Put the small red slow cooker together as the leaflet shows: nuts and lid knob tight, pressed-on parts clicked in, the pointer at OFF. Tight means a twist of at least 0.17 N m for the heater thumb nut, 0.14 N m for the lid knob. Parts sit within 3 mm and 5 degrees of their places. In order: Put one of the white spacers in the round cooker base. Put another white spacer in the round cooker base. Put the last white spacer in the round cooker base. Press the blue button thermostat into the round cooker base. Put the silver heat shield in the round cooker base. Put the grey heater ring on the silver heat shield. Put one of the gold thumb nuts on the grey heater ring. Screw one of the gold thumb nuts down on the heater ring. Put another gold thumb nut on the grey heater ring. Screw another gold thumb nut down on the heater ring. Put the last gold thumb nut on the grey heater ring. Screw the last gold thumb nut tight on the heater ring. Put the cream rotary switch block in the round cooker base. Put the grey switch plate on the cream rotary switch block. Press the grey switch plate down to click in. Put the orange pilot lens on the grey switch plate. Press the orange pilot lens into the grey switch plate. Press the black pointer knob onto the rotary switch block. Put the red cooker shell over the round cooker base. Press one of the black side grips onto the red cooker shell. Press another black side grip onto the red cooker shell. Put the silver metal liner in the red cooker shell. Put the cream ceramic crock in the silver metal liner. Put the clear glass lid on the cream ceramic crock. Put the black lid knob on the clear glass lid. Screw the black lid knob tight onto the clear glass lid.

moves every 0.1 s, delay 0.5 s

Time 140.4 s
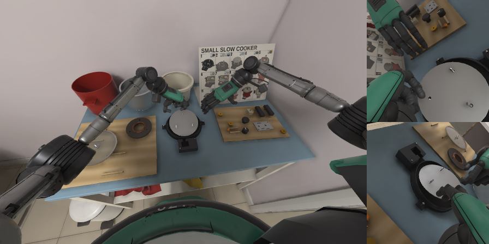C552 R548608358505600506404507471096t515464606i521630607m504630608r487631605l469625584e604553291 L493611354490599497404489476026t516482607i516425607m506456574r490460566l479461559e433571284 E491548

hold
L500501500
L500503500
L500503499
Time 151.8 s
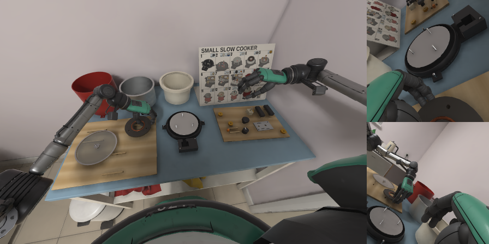C552 R566578352441581504419441506036t515521624i524572625m506572625r490540566l479539560e621546271 L457619342499600499405499468031t515477624i524431626m506431625r490458556l478459551e407581260 E491548

L546497505
L548498505
L548497505
L548497505
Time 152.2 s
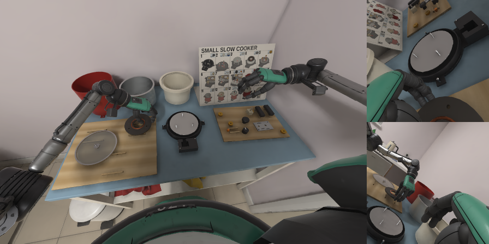C552 R566578352441581504419441506036t515521624i524572625m506572625r490540566l479539560e621546271 L462614342500600499405499468031t515477624i524431625m506431625r490457556l478458551e408581263 E491548

L548497505501500500500
L548497505
L546497505
L541498504501500500500
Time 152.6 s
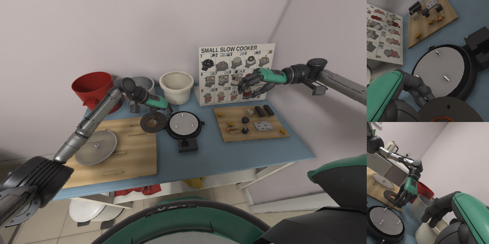C552 R566578352441581504419441506036t515521624i524572625m506572625r490540566l479539560e621546270 L482613345499600498405499468031t515477624i524431625m506431625r490457556l478458551e418581270 E491548

L531498503
L521498502
L510498501
L503499500
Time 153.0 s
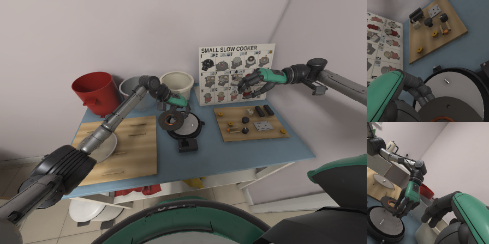C552 R566578352441581504419441506036t515521624i524572625m506572625r490540566l479539560e621546271 L502613347499600499405499468031t515477624i524431625m506431625r490457556l478458551e431580277 E491548

hold
hold
hold
L500501500499501500500
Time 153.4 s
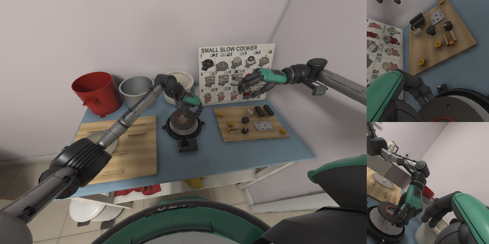C552 R566578352441581504419441506036t515521624i524572625m506572625r490540566l479539560e621546271 L512612348499600499405499468031t515477624i524431625m506431625r490457556l478458551e438579279 E491548

L500504500498502500500
L500505500t502469489
L500505500499501500500
L500505500
L500504500
L500505499
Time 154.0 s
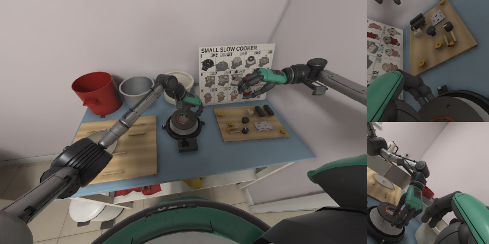C552 R566578352441581504419441506036t515521624i524572625m506572625r490540566l479539560e621546271 L513613348500600499405499469031t515477624i524431625m506431625r490457556l478458551e439578280 E491548

L500505499
L500505500
L500504500
L500504500
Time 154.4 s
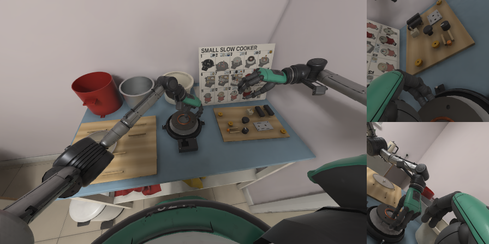C552 R566578352441581504419441506036t515521624i524572625m506572625r490540566l479539560e621546271 L513615348500600497404499471031t515477624i524431625m506431625r490457556l478458551e440579279 E491548

L500505500
L500505500
hold
L500499499
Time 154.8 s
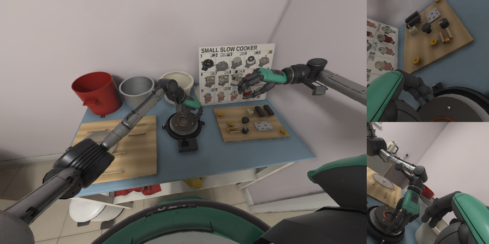C552 R566578352441581504419441506036t515521624i524572625m506572625r490540566l479539560e621546271 L513618348500600497404499471031t515477624i524431625m506431625r490457556l478458551e440579279 E491548

hold
hold
L499499500
hold
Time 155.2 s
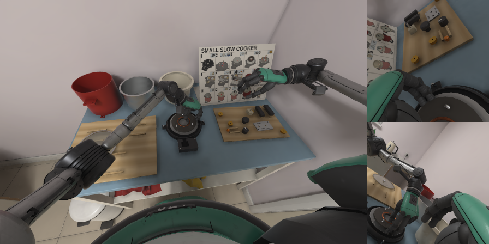C552 R566578352441581504419441506036t515521624i524572625m506572625r490540566l479539560e621546271 L513620349500600498404499471031t515477624i524431625m506431625r490457556l478458551e440580279 E491548

hold
R499501500
R497506501499499497500
R492516503498498492500
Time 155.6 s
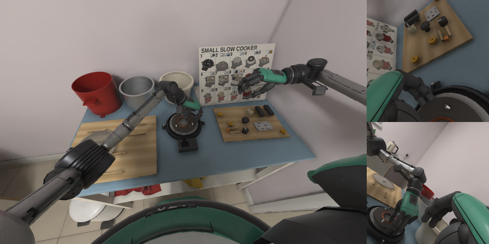C552 R566578352441581504419441506036t515521624i524572625m506572625r490540566l479539560e621546270 L513619348500600497404499471031t515477624i524431625m506431625r490457556l478458551e440580279 E491548

R486524507497498487500
R482530510496498483500
R481533514497498479500
R480531517499498477500
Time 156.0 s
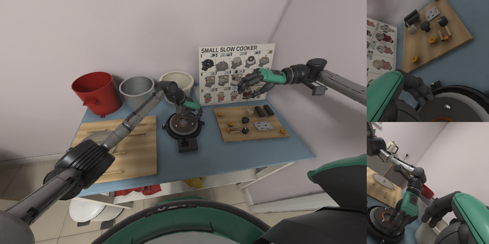C552 R565580352443582503418442506036t515521624i524572625m506572625r490540566l479539560e620547271 L513619348500600497404499471031t515477624i524431625m506431625r490457556l478458551e440580279 E491548

R481525519502499477500
R484519519503500479500
R488512516504500483500
R492506512504500488500
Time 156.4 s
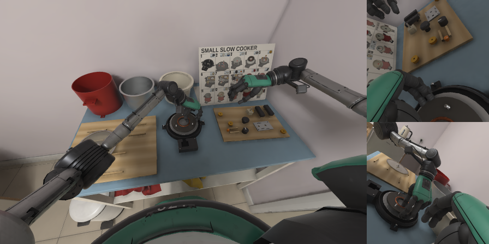C552 R559593356464593497407464505036t515521624i524572625m506572625r490540566l479539560e615551279 L513619348500600497404499471031t515477624i524431625m506431625r490457556l478458551e440580279 E491548

R496502507503500494500
R499500502501500498500
hold
hold
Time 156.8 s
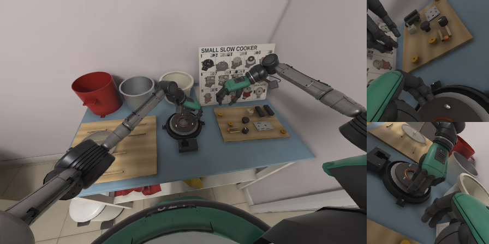C552 R553602364493600499400493504036t515521624i524572625m506572625r490540566l479539560e607553289 L513619348500600497404499471031t515477624i524431625m506431625r490457556l478458551e440580279 E491548

Lt502475492i499513496m500511496
R499500499 Lt501490498i499505499m500504499
Lt500501500i500499500m500499500
Lt500501500
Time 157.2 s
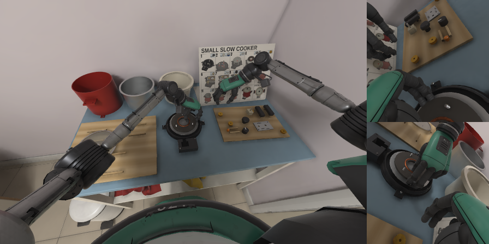C552 R553603366499600501400499504036t515521624i524572625m506572625r490540566l479539560e605553290 L513619348500600497404499471031t515477624i524431625m506431625r490457556l478458551e440580279 E491548

Lt500501500i500498500m500498500
L500497499t500501500i500498500m500498500
L498488499t500505500i500495500m500495500r500500501l500500501
L493478498500500499500t500506500i500494500m500494500r500500503l501502503
L479475492502499495500t500504500r500501504l501503504
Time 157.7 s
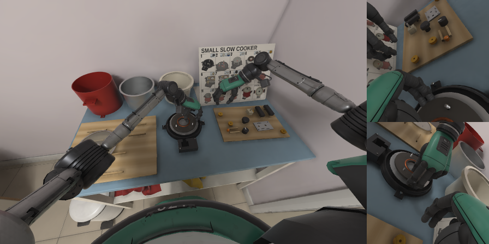C552 R552603366499600501400499504036t515521624i524572625m506572625r490540566l479539560e605553290 L513619348500600497404499471034t515479625i524430625m506430625r490457556l478458551e440580279 E491548

R500499499 L463478486504497491500r500502506l500501504
L455480483504496490500t501500500r500501504l500500503
L453479483504497490500r500499503l500500503
L454479483504497490500t500499500r500500502
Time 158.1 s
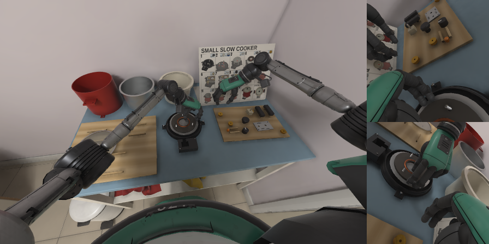C552 R552603366499600501400499504036t515521624i524572625m506572625r490540566l479539560e605553290 L512616348500600497404499471041t514482625i524426625m506426625r490457556l478458552e438579279 E491548

L454480483504497489500r500500502
L454480483504497489500l501500501
L453480483505496490500r500500502l501500501
L453480483504496490500r500501501
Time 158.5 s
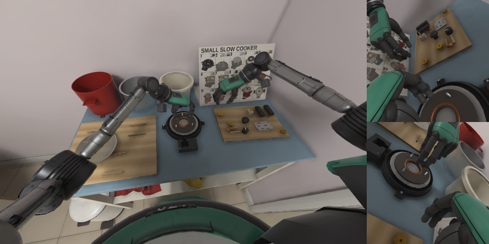C552 R553603366499600501400499504036t515521624i524572625m506572625r490540566l479539560e605553290 L497606343512599504406513467047t515485625i524423625m506423625r490459562l478460556e421585268 E491548

L454480483504497489500r500501501l500500501
L454480483504497489500
L454481484504497490500
L456482485504497490500
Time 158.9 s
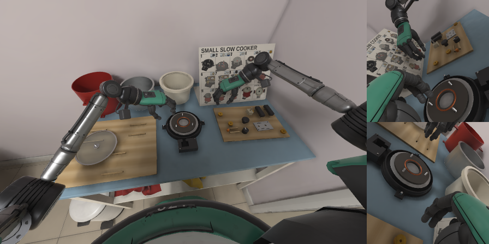C552 R552603366499600501400499504036t515521624i524572625m506572625r490540566l479539560e605553290 L478597336527595512412530464046t515484625i524423625m506423625r490459565l479461558e407587252 E491548

L460483485504497491500
L468487488503497493500
L478491492502498495500
L488496497
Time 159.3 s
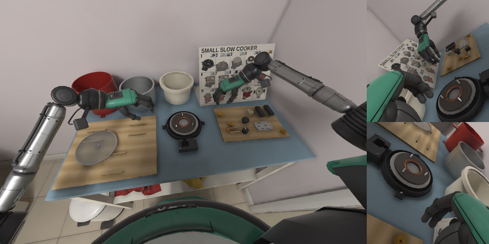C552 R552603366499600501400499504036t515521624i524572625m506572625r490540566l479539560e605553290 L459588329541589520420546462046t515484625i524423625m506423625r490460566l479461559e398586236 E491548

hold
hold
hold
R501511497t500502500i500498500m500498500 L500499499
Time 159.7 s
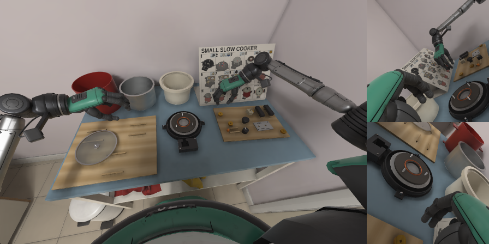C552 R553603366499600501400499504036t515521624i524572625m506572625r490540566l479539560e605553290 L444581324550582528427557462046t515484625i524423625m506423625r490460566l479461560e396586227 E491548

R503523494t501506500r500500499
R503532494500501499500t500502500
R503534495t500506499i500497500m500497500l500500499
R502529497t500498500i500500501m500500501l499500500
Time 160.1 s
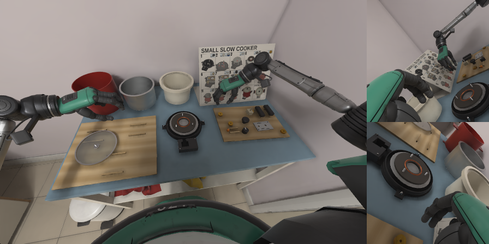C552 R552603366499600501400499504036t515521624i524572625m506572625r490540566l479539560e605553290 L442580323551581528428558462046t515484625i524423625m506423625r490460566l479461560e396586226 E491548

R500521499i500501500m500501500
R499511500i500501500r500500501l500500501 L500500500
hold
hold
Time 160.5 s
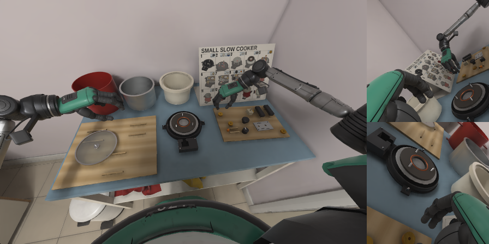C552 R553614364500600501400500505030t515525624i524570625m506570625r490540566l479539559e605557288 L442580323551582528428558462046t515484625i524423625m506423625r490460566l479461560e396586226 E491548

hold
hold
Rt500502500i500497500m500498500
Rt500505500i500495500m500496500
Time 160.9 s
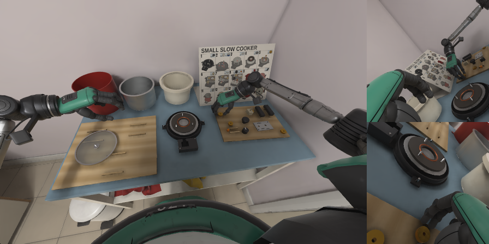C552 R554621364500600501400500505032t515524624i524570625m506571625r490540566l478539560e604559288 L442580323551582528428558461046t515484625i524423625m506423625r490460566l479461560e396586226 E491548

Ri500495500m500496500
Rt500504500i500494500m500496500
Rt500503500i500494500m500496500
Rt500503500i500497500m500496500
Rt500499500i500500499m500496500
Rm500496500
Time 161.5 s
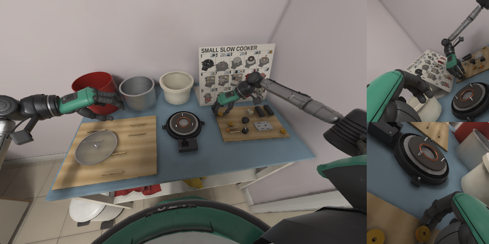C552 R554621364500600501400500505024t515527624i524566626m506567625r490540566l479539560e604559288 L442580323551582528428558462046t515484625i524423625m506423625r490460566l479461560e396586226 E491548

Rm500498500
Rt500507498i499496499r500500499l500500499
Rt501512497i499494499m500498498r500500497l501500497
Rt500508499i499496500m500499499
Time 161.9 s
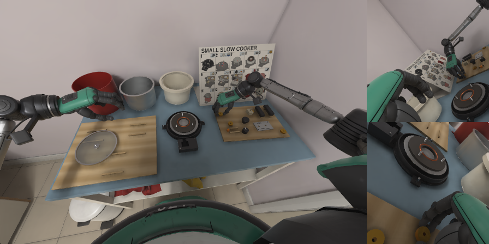C552 R554621364500600501400500505020t515528625i524563626m506563625r490540566l479539560e604559288 L442580323551582528428558462046t515484625i524423625m506423625r490460566l479461560e396586226 E491548

Rt501508499i499495500m500498499r500500497l501501497
Rt501509498i499494498m500496498r500500497l501500497
Rr500500497l500500498
Rr500500497l500500498
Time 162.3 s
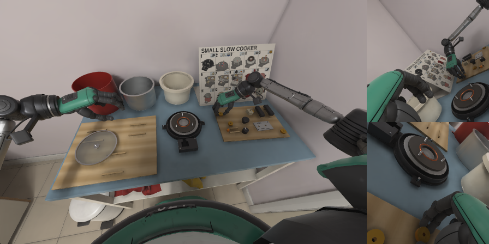C552 R554621364500600501400500505018t515529624i524563625m506562625r490540565l479539559e604559288 L442580323551582528428558462046t515484625i524423625m506423625r490460566l479461560e396586226 E491548

Rm500497499r500500497l500500498
R500498500l500501498
R497489499500498500500
R493480499500496500500r500501498l500501498
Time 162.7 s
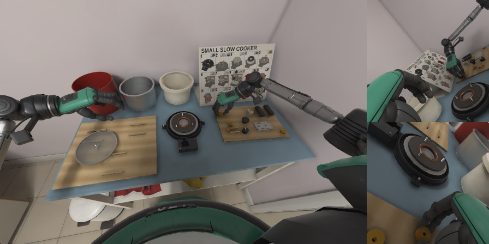C552 R554621364500600501400500505018t515529624i524562625m506562624r490540561l479539555e604559288 L442580323551582528428558462046t515484625i524423625m506423625r490460566l479461560e396586226 E491548

R481483498500491500500e493494510
R469490497500485500500
R464494497500482500500r499502499l500501499
R463495497500481500500
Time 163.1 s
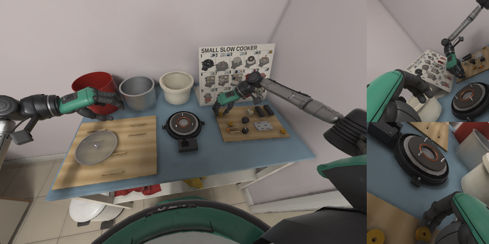C552 R553619363500600501400500504018t515529624i524562625m506562625r490540558l479540553e604558288 L442580323551582528428558461046t515484625i524423625m506423625r490460566l479461560e396586226 E491548

R463495496500481500500
R463495496500481500500
R463494496500482500500
R462494496500482500500
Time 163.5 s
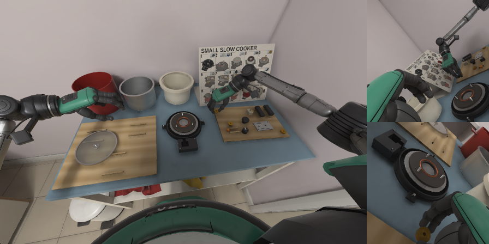C552 R542614362500600501401500484018t515529624i524562625m506562625r490541557l478541551e599558294 L442580323551582528428558462046t515484625i524423625m506423625r490460566l479461560e396586226 E491548

R462495496500481500500
R463495496500481500500e462493515
R465495496500482500500
R467495497500484500500t502510497i499494498r500501499
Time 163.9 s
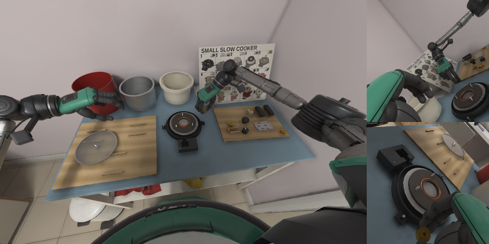C552 R526612361499600501410500457018t515529624i524562625m506562625r490542556l478542551e586559302 L442580323551582528428558461046t515484625i524423625m506423625r490460566l479461560e396586226 E491548

R474496497500487500500
R483497498501491500500
R492499499
R497499499500499500500
